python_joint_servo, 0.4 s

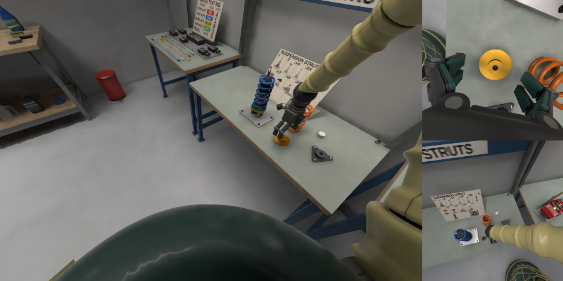R joints 138 14 -4 110 -16 -29 -35, 690 -349 77, -1 0 -100, 61 -80 0, 106. Torso joints 537. Base. Camera 127 3 660, 63 4 -77, 6 -100 0
arm.servo_j([2.410, 0.236, -0.071, 1.913, -0.279, -0.499, -0.615])
arm.gripper.move(0.106)
torso.move(0.537)
base.move(0.000, 0.000, 0.000)

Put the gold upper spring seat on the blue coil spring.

arm.servo_j([2.404, 0.235, -0.071, 1.914, -0.280, -0.492, -0.614])
